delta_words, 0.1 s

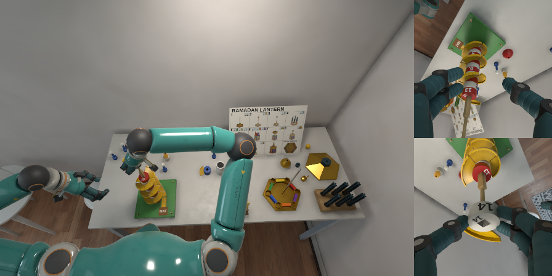R -274 700 383, -36 91 22, -54 0 -84, 33, tips 0 -26 145, 12 25 146, -12 25 147. L -419 770 318, 33 91 26, -62 0 79, 51, tips 0 34 145, 12 -33 147, -12 -34 147. Base. Camera 1112, -1 82 57, 100 1 0

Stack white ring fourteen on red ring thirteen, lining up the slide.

R down 14 ccw 1 close 15t500515495i500488496m500486496 L right 0 open 1t500500500i500499500m500499500 B500500500
